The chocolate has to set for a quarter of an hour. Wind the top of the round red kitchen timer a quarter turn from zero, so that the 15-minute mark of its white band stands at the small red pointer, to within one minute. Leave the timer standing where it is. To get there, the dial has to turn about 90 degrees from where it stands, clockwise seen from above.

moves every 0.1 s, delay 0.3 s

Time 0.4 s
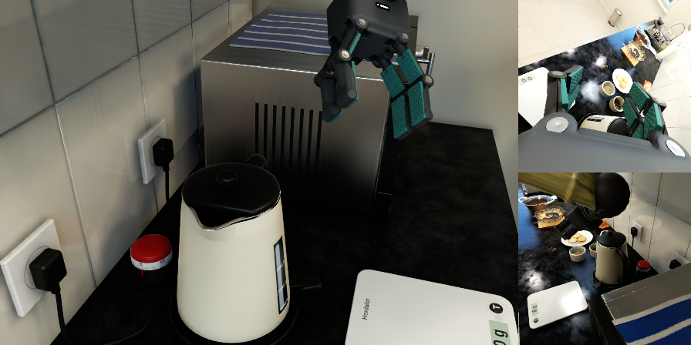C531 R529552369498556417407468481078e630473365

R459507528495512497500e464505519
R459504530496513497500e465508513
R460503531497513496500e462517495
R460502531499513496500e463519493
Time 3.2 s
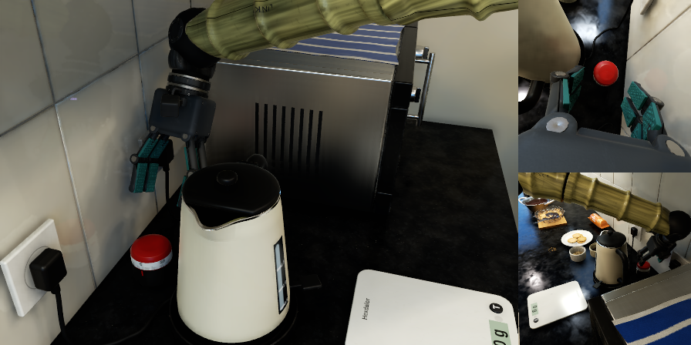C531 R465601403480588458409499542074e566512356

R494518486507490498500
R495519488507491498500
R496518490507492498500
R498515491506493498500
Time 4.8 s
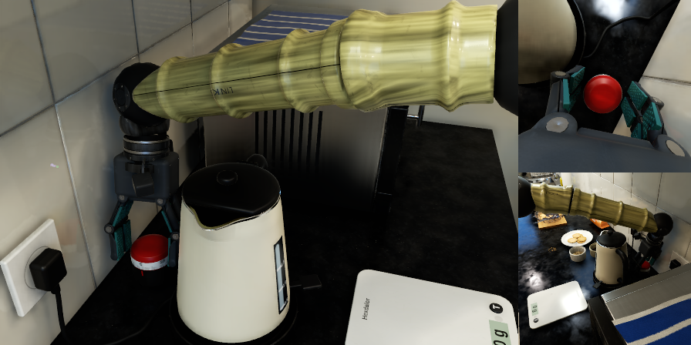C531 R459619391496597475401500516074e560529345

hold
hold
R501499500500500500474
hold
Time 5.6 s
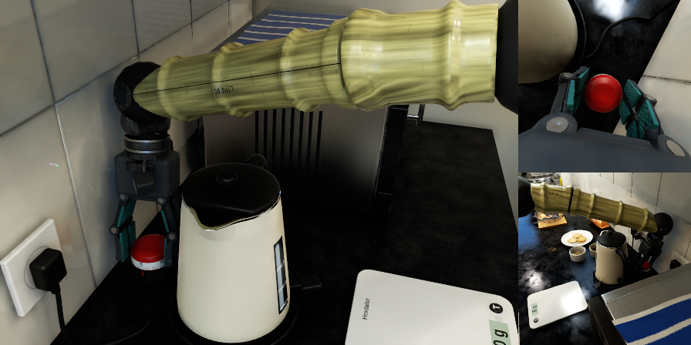C531 R459619392496597475401500516061e560529345

hold
R501500500
R501502500
R501506500
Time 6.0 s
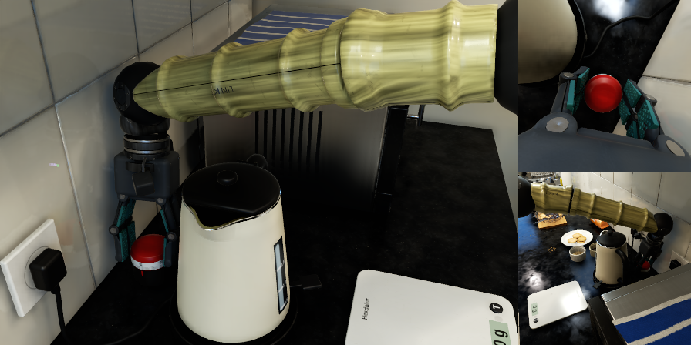C531 R459619392496597475401500516061e560529346

R501508500
R501511500
R500512499
hold
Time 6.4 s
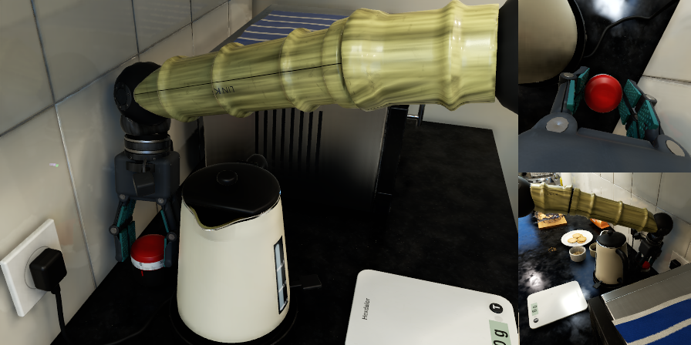C531 R459619392496597475401500516061e560529345

hold
hold
R500509500500504500500
R500509500500508500500
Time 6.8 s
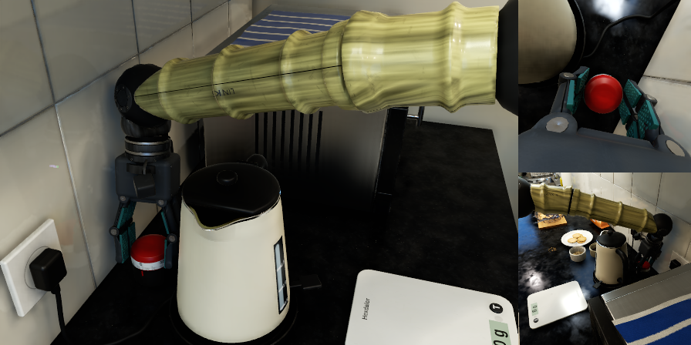C531 R459619392496597476401500516061e560529345

R500509500500513499500
R499509500500517499500
R499509500500519499500
R499509500499519499500
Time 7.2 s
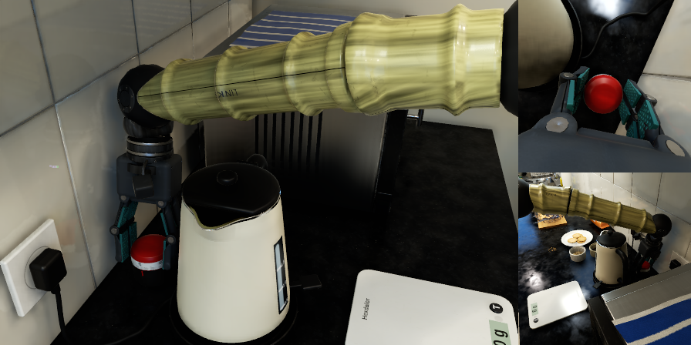C531 R459619392493597476403499524061e560530344

R499509500499519499500
R499509501500519499500
R499509501500520500500
R499509501500520500500
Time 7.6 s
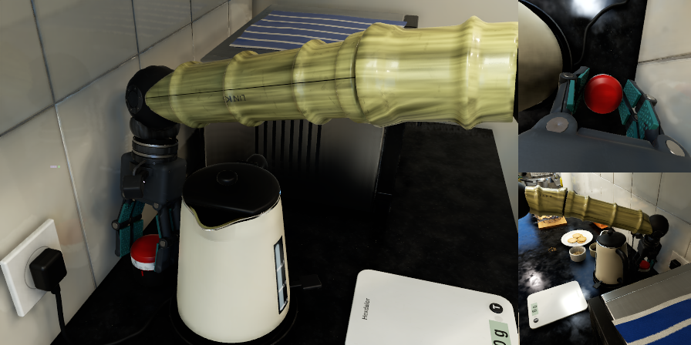C531 R459619392488597478411500546061e562532341

R499509501500519499500
R499509501500519499500
R499509501500519499500
R499509501500519500500
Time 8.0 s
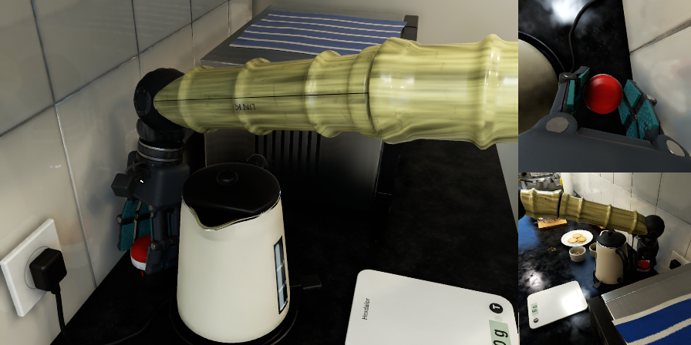C531 R459619392481597482431500572061e564534336

R499509501500519500500
R499509502500520499500
R500509502500520499500
R500509502500519500500
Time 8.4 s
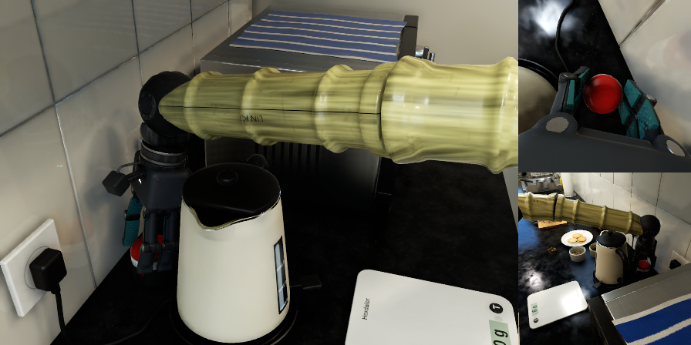C531 R458619392477597488454500589061e566538331

R500509502500519500500
R500509502500519499500
R500509502500519499500
R500508502501519499500
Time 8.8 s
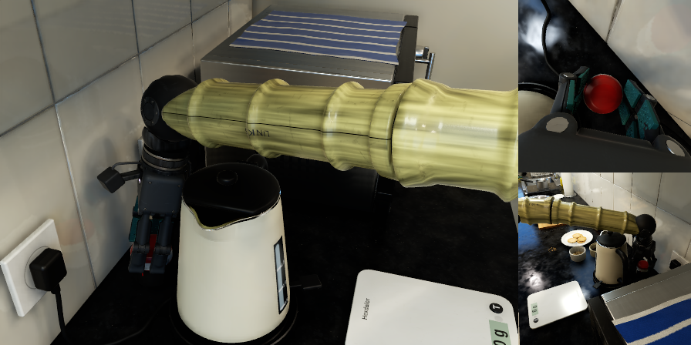C531 R458620393475597495481500598061e568543327

R500508502501515500500
R500508502500511500500
R500505502
R500501502500502499500
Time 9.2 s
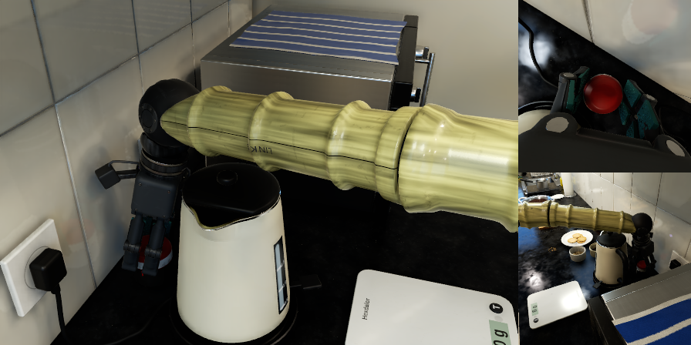C531 R458620393475597502509500600061e570548323

hold
R501501501
hold
hold
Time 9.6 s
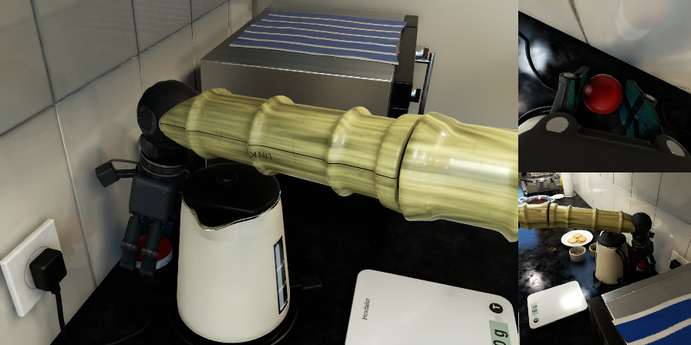C531 R458620393475597504516500599061e570550322

R501499501500500500519
R500497501
R500492500
R501486501500498501500
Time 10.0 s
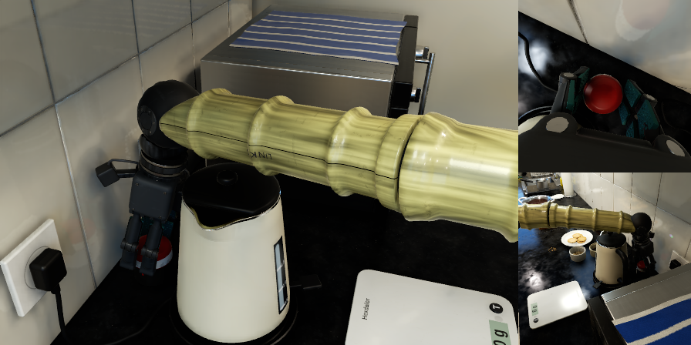C531 R458620393475597504516500599061e570550322

R501475503500496502500
R502465505500495503500
R503462508500494503500
R504463510501494503500
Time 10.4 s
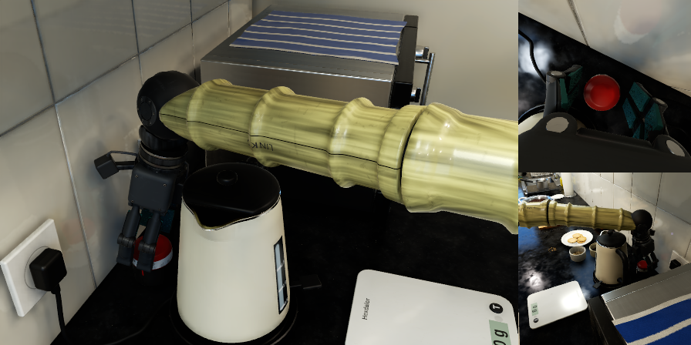C531 R458615394474596503514500599080e570548322

R505465513501494503500
R506468513500494503500
R505472512500495503500
R504478510500496502500
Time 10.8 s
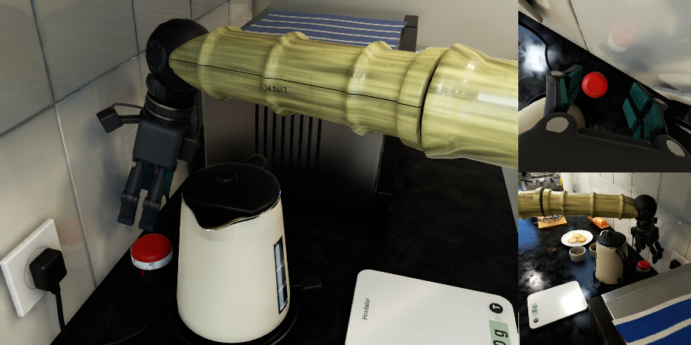C531 R459599398469595502505500600080e573539324

R503488506
hold
hold
hold
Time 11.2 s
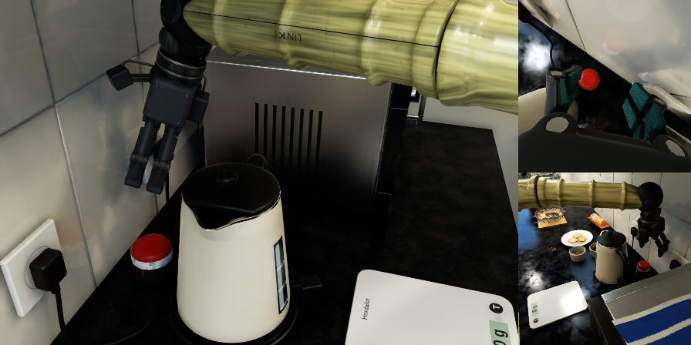C531 R461588402466594499498500600080e575531328

hold
hold
hold
hold
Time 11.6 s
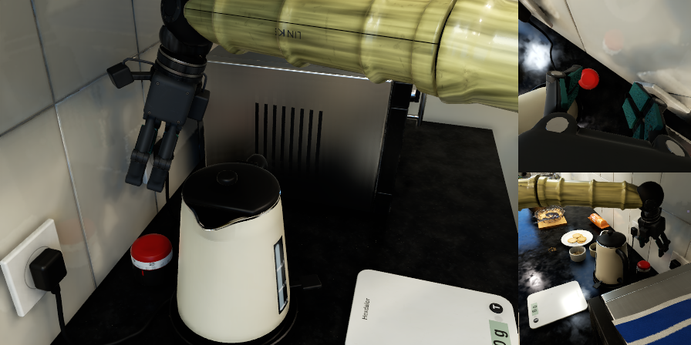C531 R461588403466594499498500600080e575530328

hold
R501499500
hold
hold
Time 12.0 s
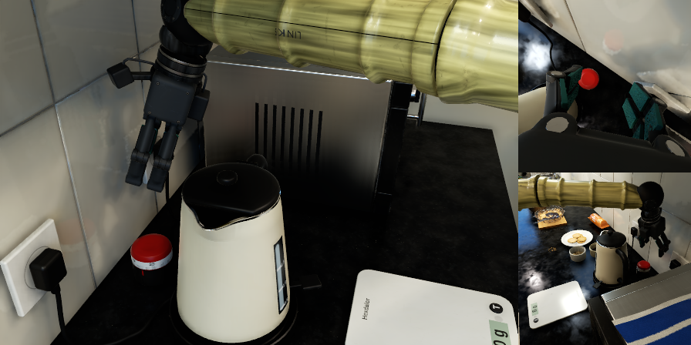C531 R461588403466594499498500600080e575531328

hold
hold
hold
hold
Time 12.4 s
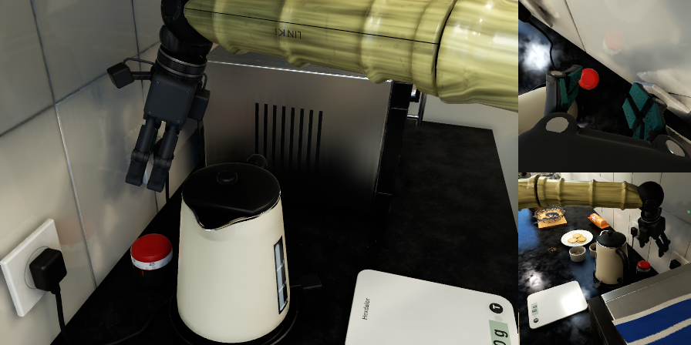C531 R461588403466594499498500600080e575530328

hold
hold
hold
hold
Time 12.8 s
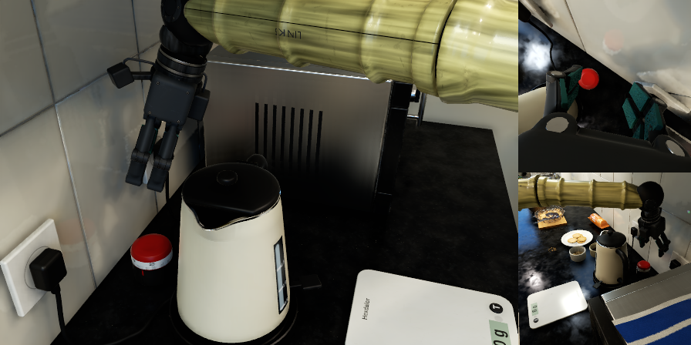C531 R461588403466594499498500600080e575530328

done
